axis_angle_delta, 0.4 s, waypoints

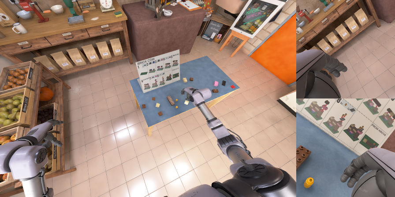R 490 -494 71, 0 0 -100, 100 -6 0, 42, tips 15 18 124, 23 76 126, 5 75 126, -11 40 66, -27 38 59. L 471 364 307, 0 0 -100, -100 0 0, 96, tips 15 12 123, 26 -105 124, 5 -106 125, -16 -106 122, -40 -102 103. Base. Head -23 62. Camera 219 -25 842, 43 -18 -88, -39 -92 0

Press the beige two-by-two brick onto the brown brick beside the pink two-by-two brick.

right position: 1.7 10.5 -1.0; rotation: 0.00 0.00 1.00 25.7; gripper: 4.2; thumb: 0.0 -0.1 0.0; index: 0.0 0.0 0.0; middle: 0.0 0.0 0.0; ring: 0.0 0.0 -0.1; little: 0.0 0.0 0.0
left position: 0.0 0.0 0.0
base: 0.0 0.0 0.0
head: 0.2 0.0
